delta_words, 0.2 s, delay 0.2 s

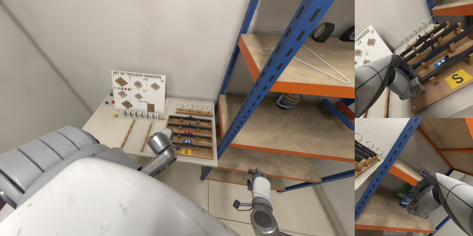R 371 672 152, 23 87 44, 41 -49 77, 26, tips 15 30 134, 25 71 135, 6 72 136, -11 72 131. L -48 675 357, 3 100 2, -13 2 -99, 22, tips 15 -32 134, 26 -69 136, 7 -70 136, -11 -46 64. Base. Head 33 51. Camera 1594, 0 78 63, 100 0 0

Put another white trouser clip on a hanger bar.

R right 0 open 1t500500500 L left 4 up 32 away 10 open 10t499505500i500494500m500495500r500501505 B500500500
